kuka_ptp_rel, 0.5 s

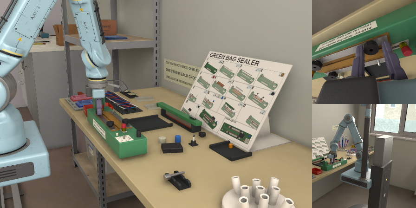R joints 16 26 33 138 -44 27 -126, 389 66 80, 0 0 -100, 21 98 0, 30. Torso joints 457. Base. Camera 79 -977 417, 44 85 -28, 89 -46 0

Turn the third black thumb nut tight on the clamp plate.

PTP_REL {A1 0.41, A2 0.13, A3 0.51, A4 -0.13, A5 -0.65, A6 0.32, A7 -2.15}
GRIP(0.0)
